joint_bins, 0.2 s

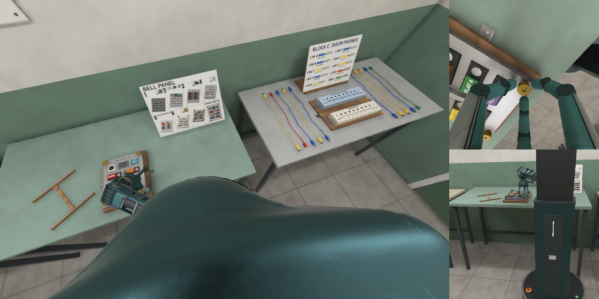R joints -51 16 81 -29 -69 -131, 396 309 910, -1 -1 -100, -99 -10 1, 31, tips 0 -24 152, 21 12 153, -21 12 153. Torso joints 831. Base. Head -17 62. Camera 91 -19 1707, 45 -14 -88, -30 -96 0

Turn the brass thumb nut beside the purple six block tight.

128 127 129 130 131 122 55 128 128 128 128 128 128 128 128 128 128 128 128 128 128 128
